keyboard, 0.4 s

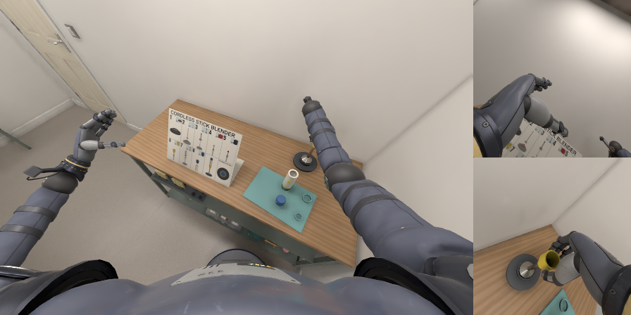R 400 608 534, 2 100 0, 100 -2 3, 45, tips 15 17 124, 21 77 126, 4 77 126, -12 69 122, -28 71 110. L -388 375 376, 90 -6 44, 42 43 -80, 96, tips 15 12 123, 21 -106 124, 4 -106 125, -13 -107 122, -28 -104 102. Camera 810, 0 82 57, 100 0 0

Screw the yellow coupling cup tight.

R> s1 q36 z10 thumb 0 -1 0 index 0 1 0 middle 0 2 0 ring 0 7 0 little 0 6 0
